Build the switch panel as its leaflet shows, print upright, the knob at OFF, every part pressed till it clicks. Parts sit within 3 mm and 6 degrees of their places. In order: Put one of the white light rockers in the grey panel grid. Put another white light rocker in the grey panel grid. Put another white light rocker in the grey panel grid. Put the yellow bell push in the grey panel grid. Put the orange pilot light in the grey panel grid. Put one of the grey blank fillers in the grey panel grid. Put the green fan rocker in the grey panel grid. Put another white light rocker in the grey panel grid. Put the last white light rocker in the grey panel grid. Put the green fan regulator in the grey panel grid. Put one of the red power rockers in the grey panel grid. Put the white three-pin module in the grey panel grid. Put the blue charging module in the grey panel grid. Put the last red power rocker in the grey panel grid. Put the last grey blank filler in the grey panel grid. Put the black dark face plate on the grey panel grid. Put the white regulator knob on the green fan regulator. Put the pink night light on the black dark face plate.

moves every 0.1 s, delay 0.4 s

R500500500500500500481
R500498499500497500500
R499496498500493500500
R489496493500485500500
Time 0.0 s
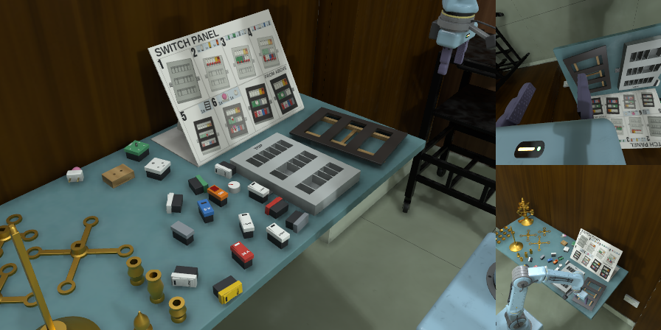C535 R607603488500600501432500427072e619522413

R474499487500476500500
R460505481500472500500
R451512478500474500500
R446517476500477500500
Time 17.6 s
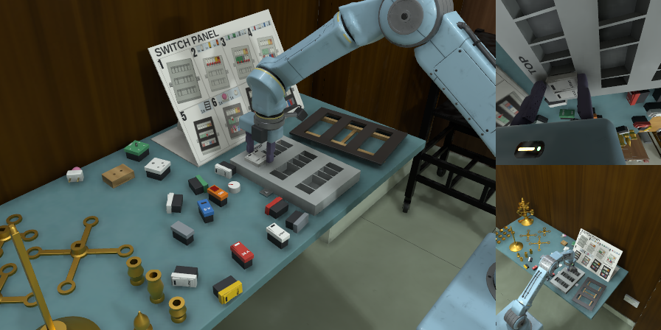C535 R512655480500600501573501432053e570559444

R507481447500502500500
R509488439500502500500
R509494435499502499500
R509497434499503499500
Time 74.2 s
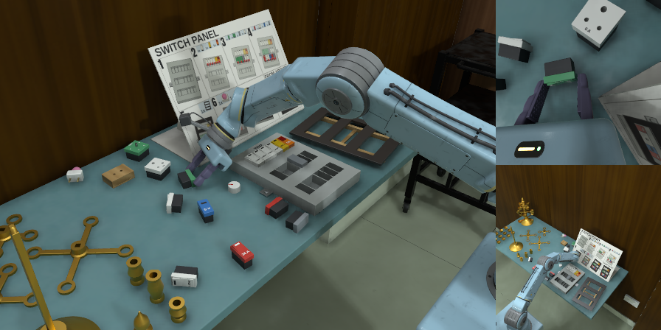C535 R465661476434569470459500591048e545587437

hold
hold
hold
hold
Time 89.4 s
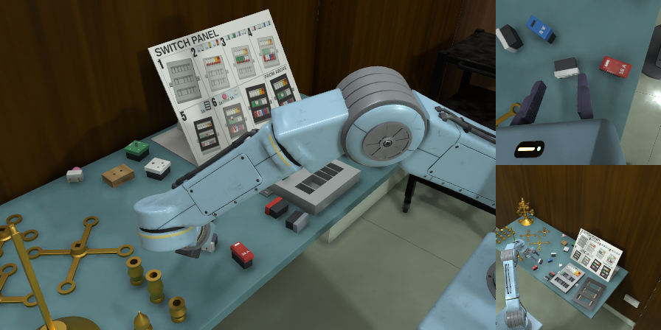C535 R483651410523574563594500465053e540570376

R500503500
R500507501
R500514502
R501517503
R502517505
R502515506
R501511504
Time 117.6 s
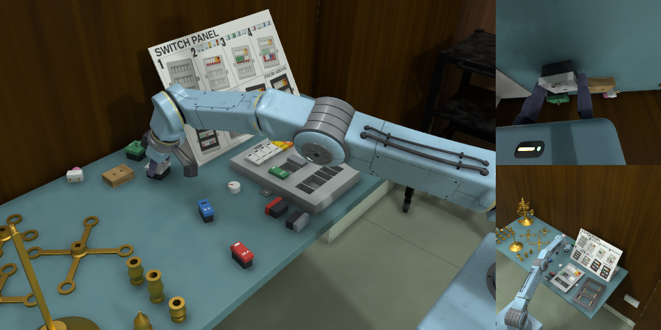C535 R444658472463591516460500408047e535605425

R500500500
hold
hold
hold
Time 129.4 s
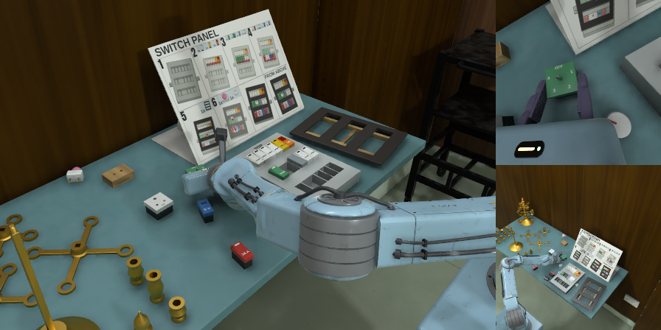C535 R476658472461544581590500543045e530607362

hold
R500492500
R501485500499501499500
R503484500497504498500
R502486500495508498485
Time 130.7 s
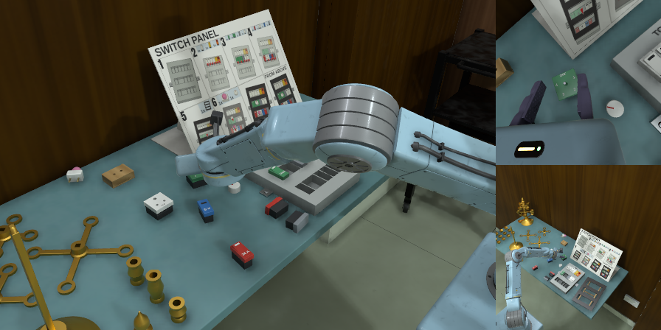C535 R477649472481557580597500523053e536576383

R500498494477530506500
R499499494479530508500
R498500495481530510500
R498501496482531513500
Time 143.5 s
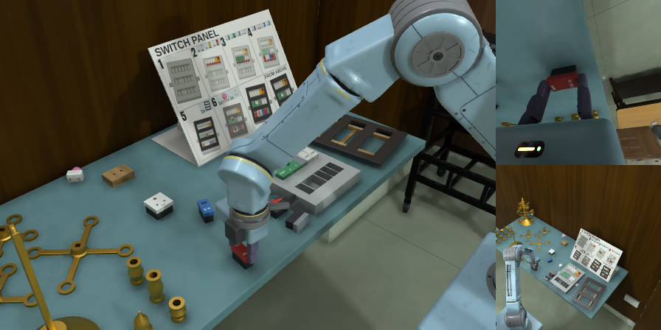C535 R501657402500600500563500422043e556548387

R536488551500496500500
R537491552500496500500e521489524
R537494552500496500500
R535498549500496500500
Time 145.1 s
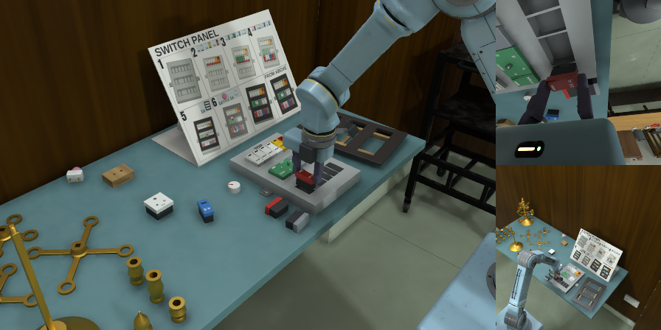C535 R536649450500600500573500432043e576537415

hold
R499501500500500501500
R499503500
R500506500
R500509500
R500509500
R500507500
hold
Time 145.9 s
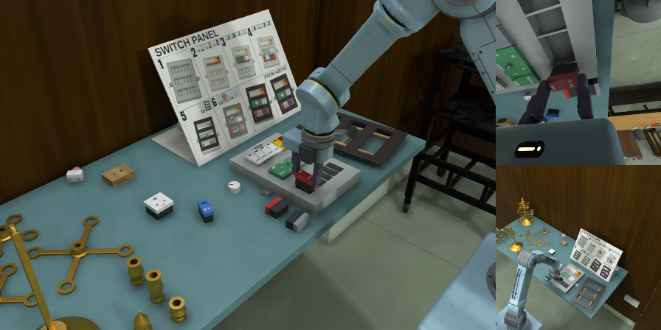C535 R536649450499600500573500432043e576537415

hold
hold
R500509500
R500514500
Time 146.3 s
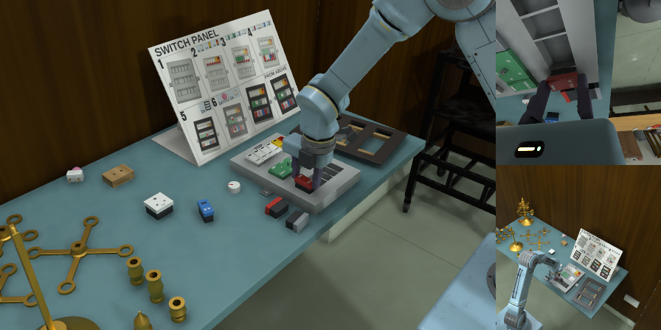C535 R536652450499600500573501431043e575538416

R500517500
R500516500
R500517500
hold
hold
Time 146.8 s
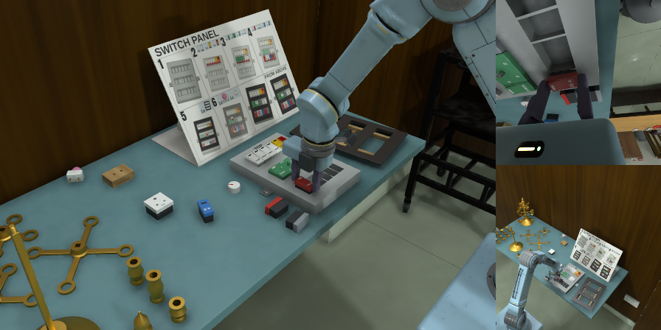C535 R536654450499600500573501431043e574539417

R500506500
R500501500
R500499500
R500498500499500499510
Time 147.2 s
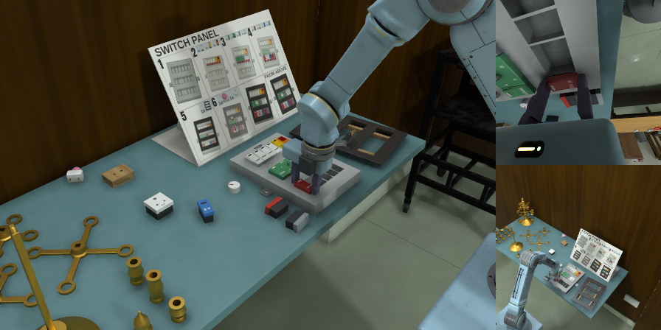C535 R536656450498600501573502432043e573540418

R500498500499500499509
hold
hold
hold
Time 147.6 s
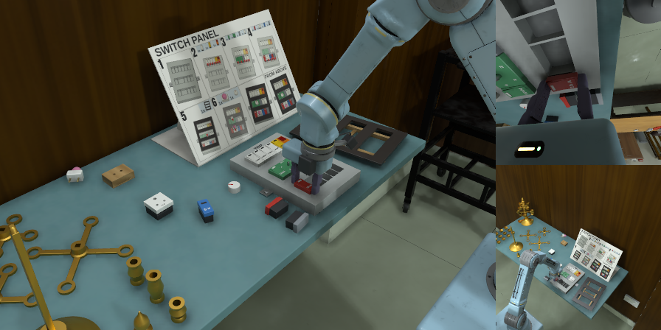C535 R536656450499600501573502432043e573540418

hold
R500492500e502496493
R497484499
R482477497499500501500
R466476495498500502500
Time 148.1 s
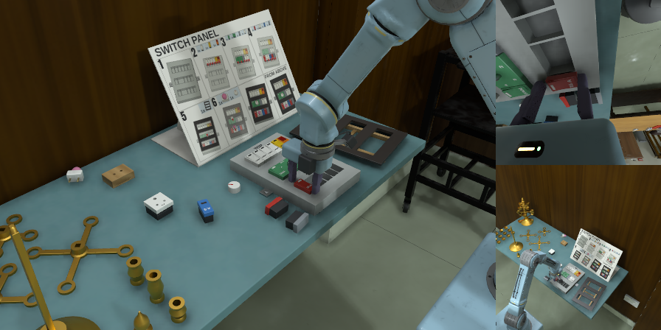C535 R536655450499600500573500432053e573540418

R449481493497500503500
R440488492497500503500
R436494492497500502500
R435497492497500502500
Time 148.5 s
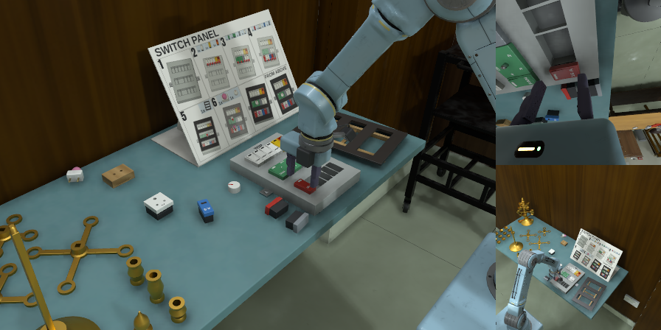C535 R533649450499600499573500431053e574538415

R434499493497500503500
R436501493497500503500
R439503492497500503500
R441505493497500503500
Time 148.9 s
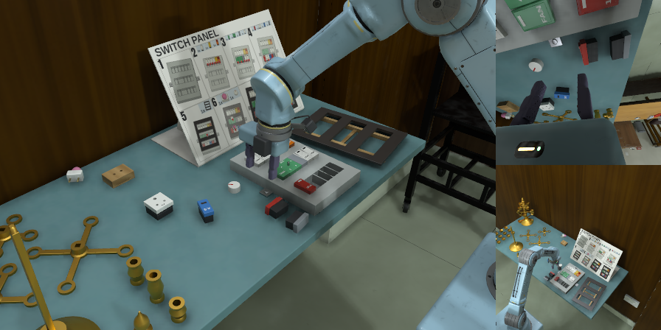C535 R509643447495600495573500432053e566544414

R448508495497500503500
R455511496498500503500
R468512497498500502500
R483511498499500502500
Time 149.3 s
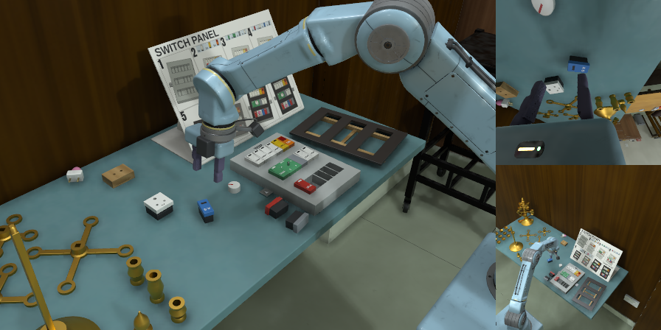C535 R481643443492599491573500432053e552559416

R494507500
hold
hold
hold
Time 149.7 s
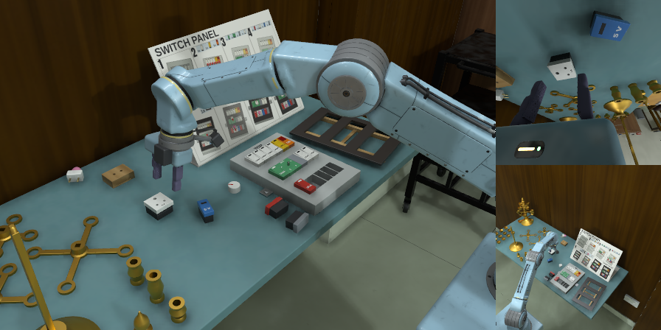C535 R462647441489599487573499432053e541577418

hold
hold
hold
hold
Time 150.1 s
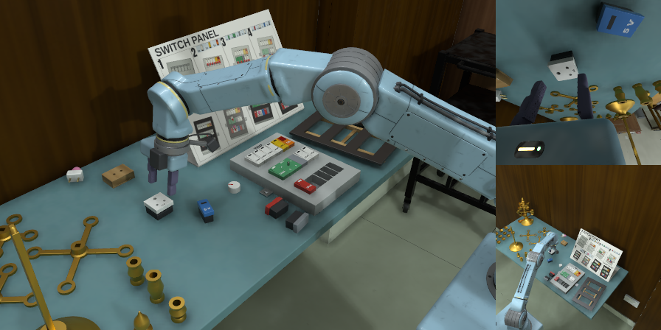C535 R460649441488598487573500432053e540580418

R498504499499500501500
R496509498498500501500
R495515497498500501500
R495518496
R496516496e495510496
R497510497500500500495
R499505499
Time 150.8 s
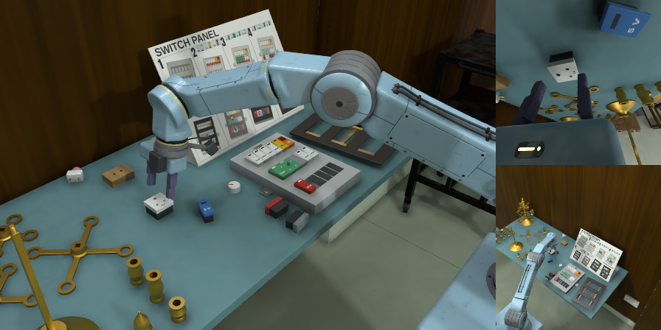C535 R459651440486598485573500432053e539581419

R499502501
hold
hold
R500499500500500500485
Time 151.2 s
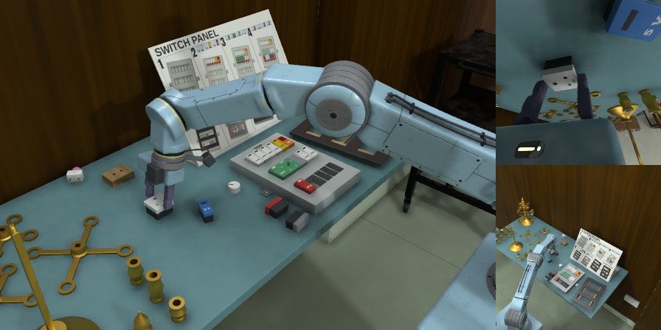C535 R457657439486598485573500432048e537585418

hold
hold
hold
hold
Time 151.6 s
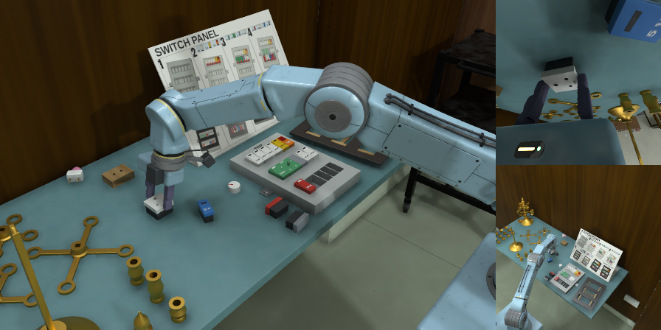C535 R457657439486598485573500432046e537586418

hold
hold
hold
R500492500
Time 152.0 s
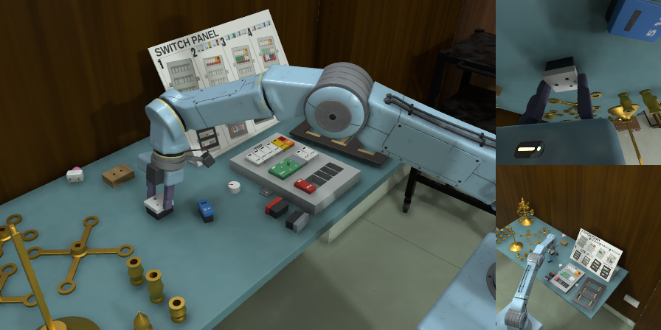C535 R457657439486598485573500432044e537586418

R503484501
R517478503
R533476506
R545477509
R552483511
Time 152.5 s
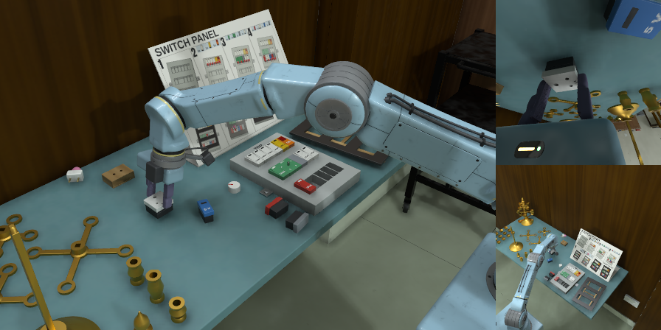C535 R457655439486598485573500432044e537585418

R557487512
R560488512
R561489512e538462502
R562491513e537467501
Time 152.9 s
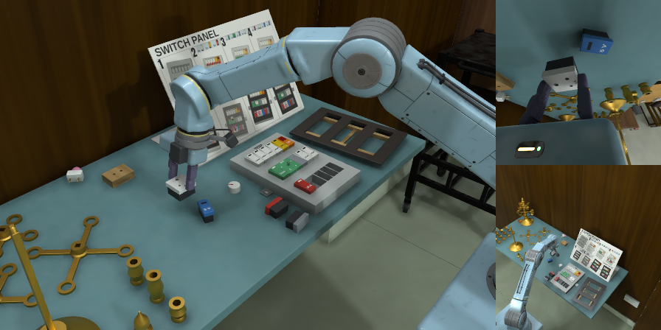C535 R472645442486598485573500432044e546568418

R563493513
R563495513
R561497513
R561500513
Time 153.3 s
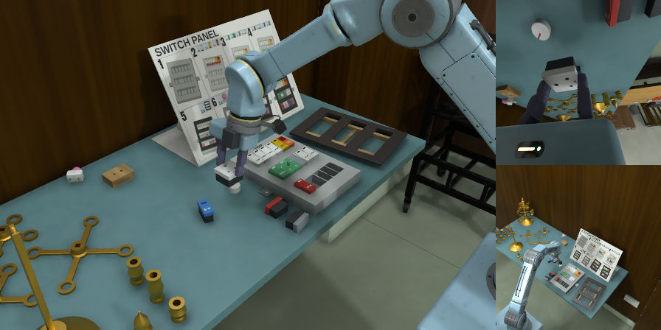C535 R498641447486598485573500432044e563549420

R554505511
R544510509
R527513506500500500500
R511514503
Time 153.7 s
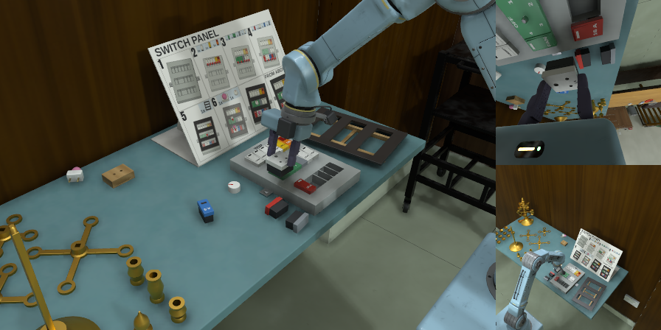C535 R525639453486598485573500432044e579538422

R502510500
R500504500
hold
hold
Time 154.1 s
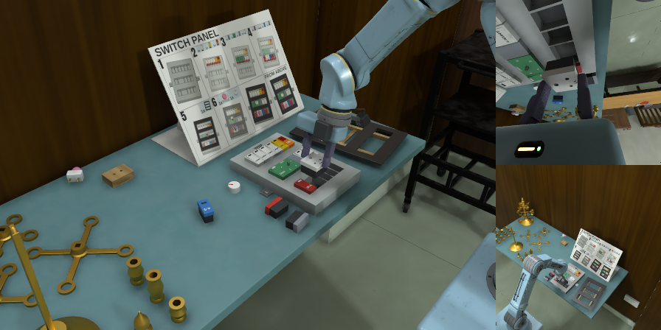C535 R541643456486598485573500432044e588534425

hold
hold
hold
R500501500
R500504501
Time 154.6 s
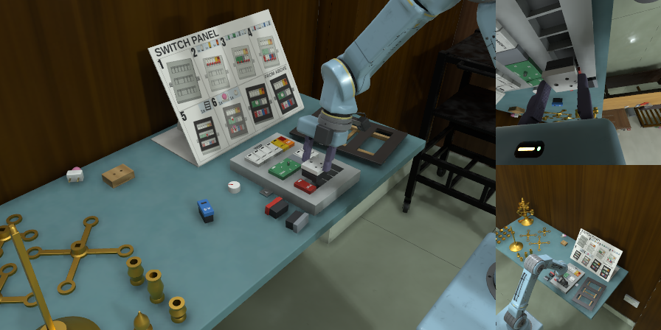C535 R541645456486598485573500432044e588535426

R500509501
R500513500
R500515500e491506504
R500514500e492506504
R500508500
hold
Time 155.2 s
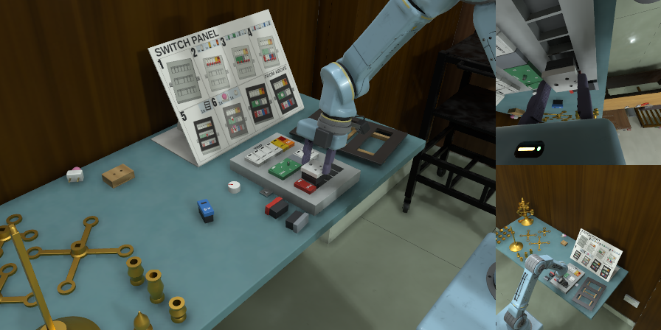C535 R541648457486598485573500432044e587536427

hold
R500506500
R500511500
R499514500
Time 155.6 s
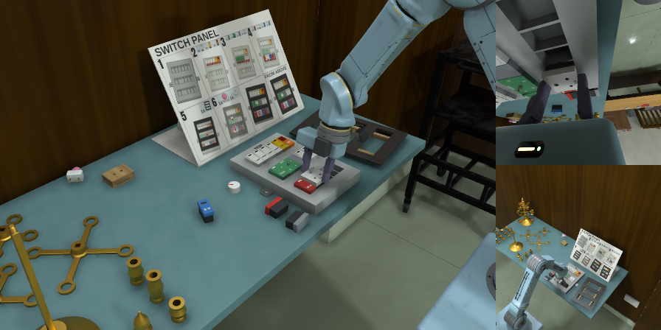C535 R541653457486598485573500432044e584539429

R500512500
R499513500
hold
hold
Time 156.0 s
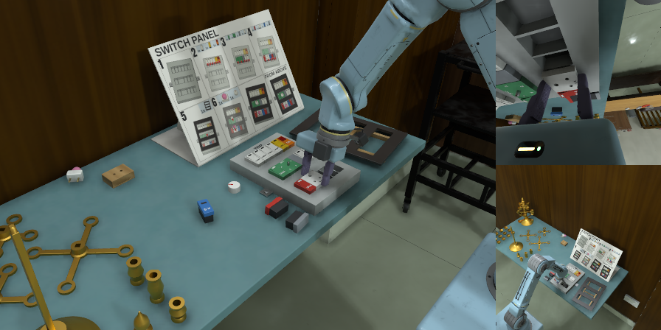C535 R541655457486598485573500432044e583540430

R499506500
R499501500
R499499500
R499499500499500499510
R499499500500500499509
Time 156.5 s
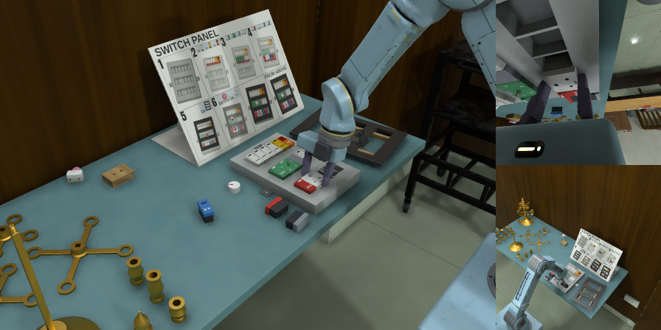C535 R541655457485598486573501432044e583540431

hold
hold
hold
hold
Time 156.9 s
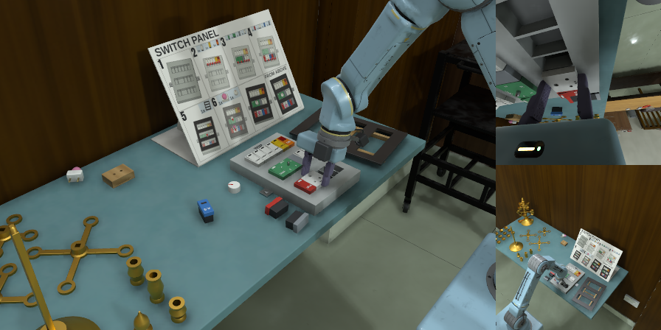C535 R541655456485598485573501432046e583540431

R500491500
R497483499500501500500
R484477493501504499500
R467476486503508497500
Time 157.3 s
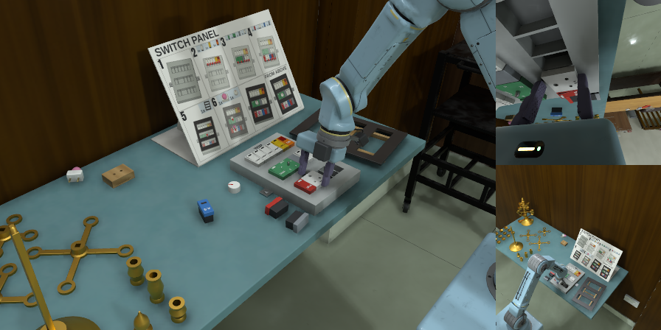C535 R541655456486598485573500432053e583540430

R452482480504510496500
R443489478504511495500
R438495477503511495500
R437498476503511496500e458521473
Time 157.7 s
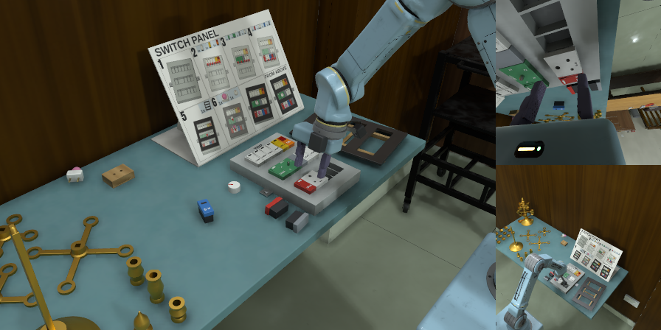C535 R537648455486598487570500429053e584537426

R440502478503511496500
R440505478503510495500
R448508481503509495500
R459509485502508496500
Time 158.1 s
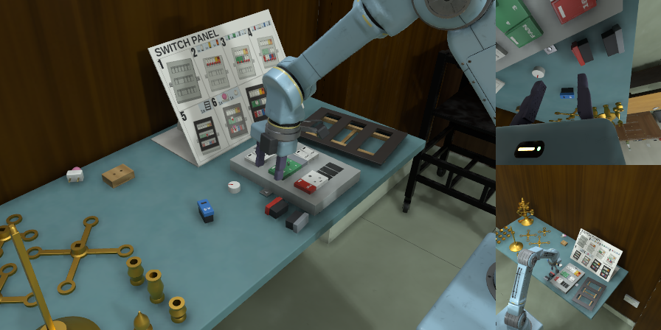C535 R512643445492599494557500418053e571540414

R474510490501506498500
R486510495501504499500
R495506498
hold
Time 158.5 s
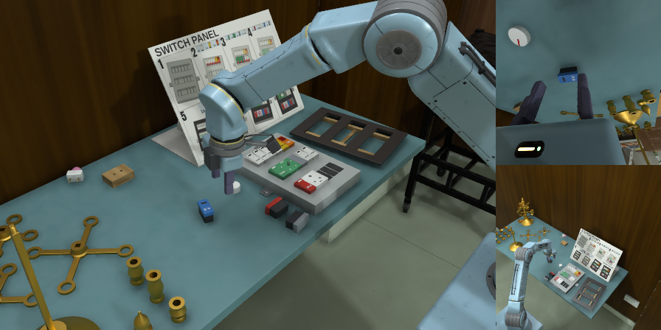C535 R488645436498600499545500411053e553553404

R500500501
hold
hold
hold
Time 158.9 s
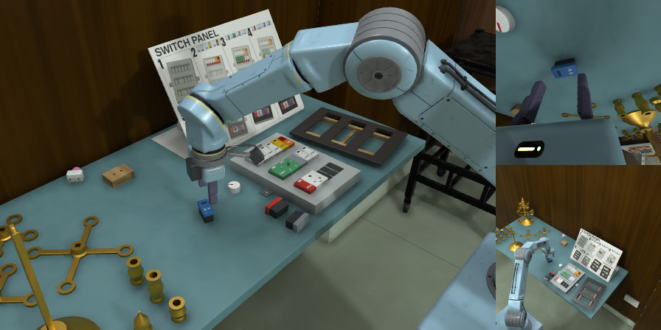C535 R482648434500600500540500408053e547560402

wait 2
R499505500
R497510500
R496517499
R497520499
R498517499
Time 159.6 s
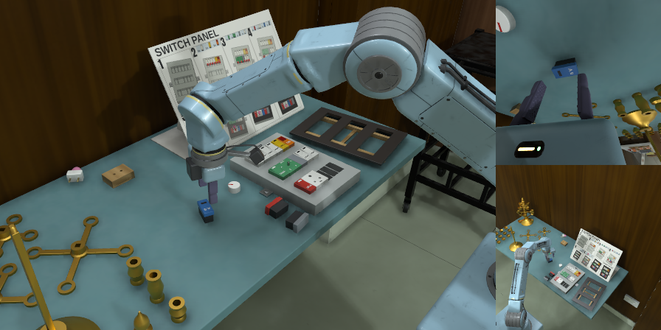C535 R482648434500600500540500408053e547560402

R499511500500500500495
R499505500
hold
hold
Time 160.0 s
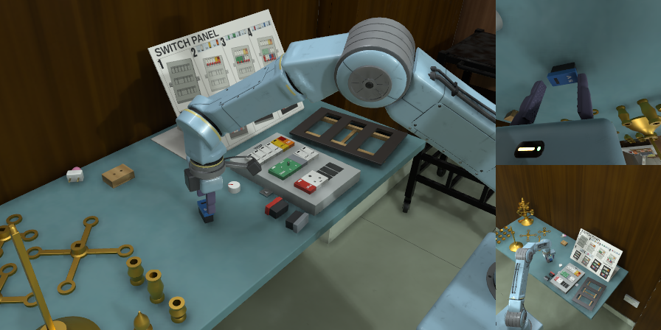C535 R481656434500600500540500408053e545564403

R500500501500500500485
hold
R500500500
hold
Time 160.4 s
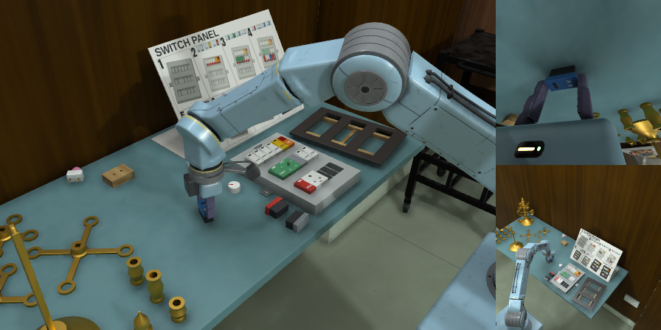C535 R481658434500600500540500408048e543565403

hold
hold
hold
hold
